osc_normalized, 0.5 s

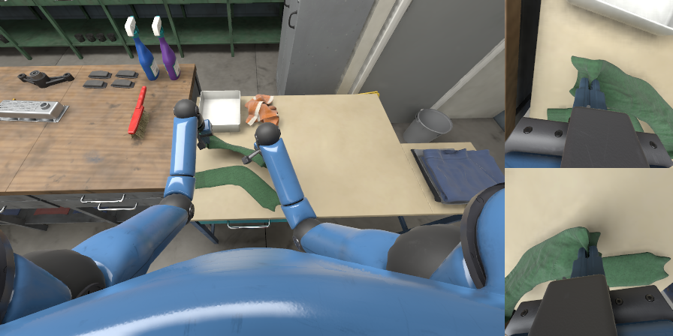R 514 -92 898, 19 -8 -98, -76 -64 -10, 4. L 629 163 898, 20 -8 -98, 5 -99 9, 4. Base. Camera 96 -4 1596, 48 -3 -88, -6 -100 0

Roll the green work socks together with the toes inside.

[-0.254, -0.099, 0.143, -0.050, -0.147, 0.016, 0.87, -0.305, -0.077, 0.143, -0.070, -0.129, 0.016, 0.88, 0.000, 0.000, 0.000]
